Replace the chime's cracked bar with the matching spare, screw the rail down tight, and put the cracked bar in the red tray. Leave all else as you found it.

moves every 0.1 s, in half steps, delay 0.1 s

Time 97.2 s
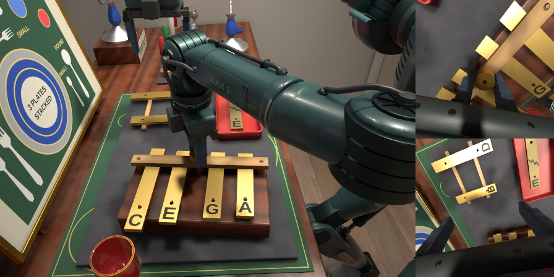C540 R470574419500600500599500490110e532527460 L489604363500600500532500405030e537548305

hold
hold
hold
L500500500500498500516
hold
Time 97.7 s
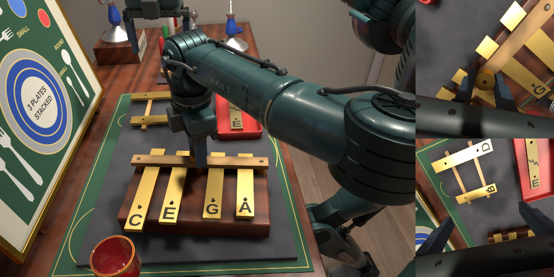C540 R469574419500600500599500490110e532527460 L489604363500600500534500406030e537548305

hold
hold
L500500500500498500540
L500494500500500500540
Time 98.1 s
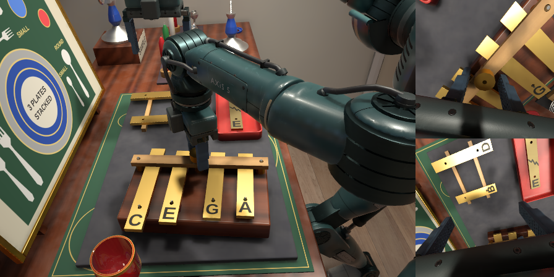C540 R469574419500600500599500490110e532527460 L489604363500600500534500406051e537548305

L500482500500500500540
L502460499500500500540
L505438497500500500537
L516422488
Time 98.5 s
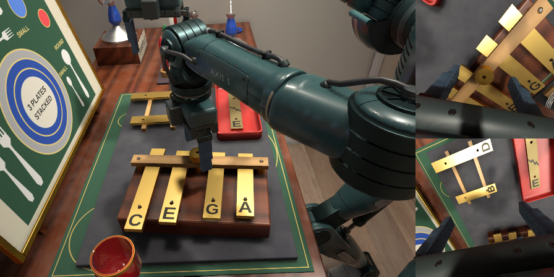C540 R469574419500600500599500490110e532527460 L489599363500600500535500406086e537546305

L529416478e513450467
L545426466
L557442459
L552466462
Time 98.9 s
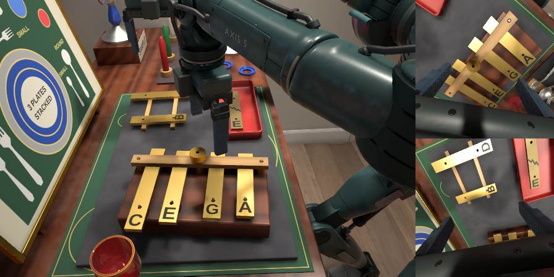C540 R470574419500600500599500490110e532527460 L496583358500600500534500406110e539537299

L539484472
L521496485
hold
hold
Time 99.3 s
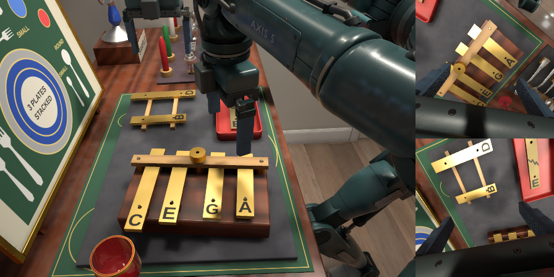C540 R469574419500600500599500490110e532527460 L503579353500600500534500406110e542535289

hold
L500502500
hold
hold
hold
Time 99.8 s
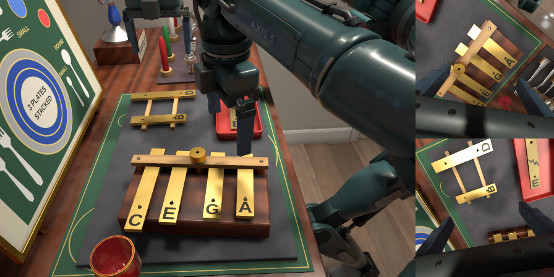C540 R469574419500600500599500490110e532527460 L503579353500600500534500406110e542535289

hold
hold
hold
hold
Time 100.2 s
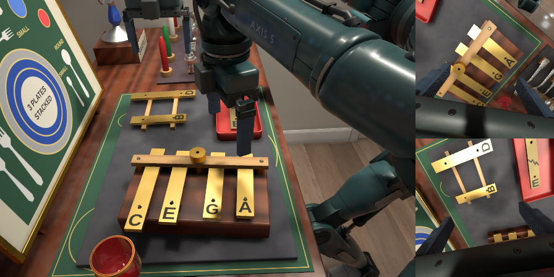C540 R469574419500600500599500490110e532527460 L503579353500600500534500406110e542535289

hold
hold
hold
hold
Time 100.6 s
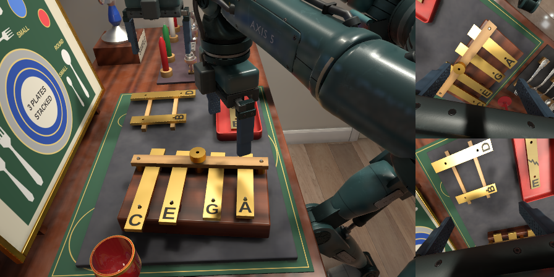C540 R469574419500600500599500490110e532527460 L503579353500600500534500406110e542535289

done
